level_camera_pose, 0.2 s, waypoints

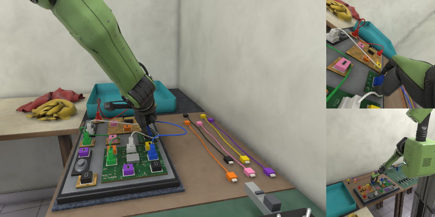R -57 298 652, 12 98 19, -3 -18 98, 17, tips 16 24 125, 15 69 126, 6 43 72, -10 40 65. Base. Camera 359, 0 32 95, 100 1 0
R486574413512598519497482598017t500500500i500500500m500500500r500500500 B500500500

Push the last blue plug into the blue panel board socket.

R486574413514598517496483598017t499500500m499501506
